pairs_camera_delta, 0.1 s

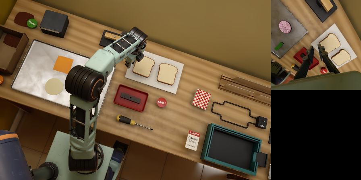R -25 -137 1268, -11 26 96, 68 -68 26, 20. Base. Camera 1327, 11 -25 -96

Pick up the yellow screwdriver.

position x=+0 y=+0 z=+0 | base forward=-3 left=-27 turn_left=+0.0
